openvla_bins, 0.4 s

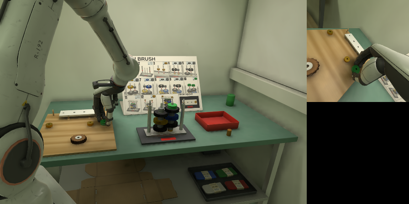R -211 77 972, -5 93 36, -63 -31 71, 31, tips 21 41 176, 34 94 178, 9 93 177, -14 57 91, -30 55 81. Base. Camera 459, 5 -93 -36

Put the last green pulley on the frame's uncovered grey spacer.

133 113 121 127 130 129 30 128 129 128 129 127 128 128 128 128 128 129 124 128 130 125 128 128 128
